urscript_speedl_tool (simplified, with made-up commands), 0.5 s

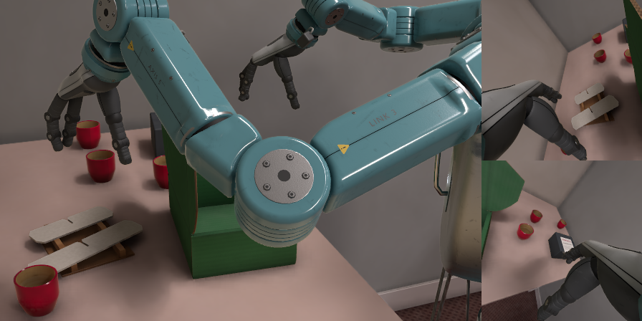R 57 364 1173, 0 100 0, -87 0 50, 96, tips 15 -12 123, 21 106 124, 4 106 125. L -207 313 780, 1 100 -1, 84 -1 -54, 96, tips 15 12 123, 21 -106 124, 4 -106 125. Base. Camera 525, 0 39 92, 100 0 0

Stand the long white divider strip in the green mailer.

right: speedl(in_tool([0.000, 0.000, 0.000, 0.00, 0.00, 0.00]), a=5)
right: rq_move(0)
right: set_thumb([0.000, 0.000, 0.000])
right: set_index([0.000, 0.000, 0.000])
right: set_middle([0.000, 0.000, 0.000])
left: speedl(in_tool([0.000, 0.000, 0.000, 0.00, 0.00, 0.00]), a=5)
left: rq_move(0)
left: set_thumb([0.000, 0.000, 0.000])
left: set_index([0.000, 0.000, 0.000])
left: set_middle([0.000, 0.000, 0.000])
set_base([-0.020, 0.075, -0.178])
